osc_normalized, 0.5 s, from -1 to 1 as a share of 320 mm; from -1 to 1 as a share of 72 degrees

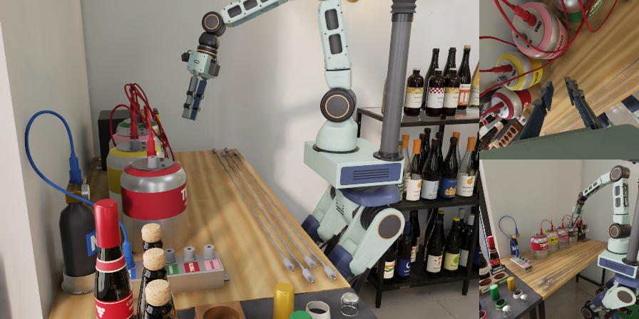R 492 -82 274, 30 13 -94, -55 -78 -29, 31. Base. Camera 671 1325 551, -22 -93 -29, -97 23 0

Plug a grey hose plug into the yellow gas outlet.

[-0.149, 0.363, -0.139, 0.293, 0.253, -0.251, 0.56, 0.000, 0.000, 0.000]
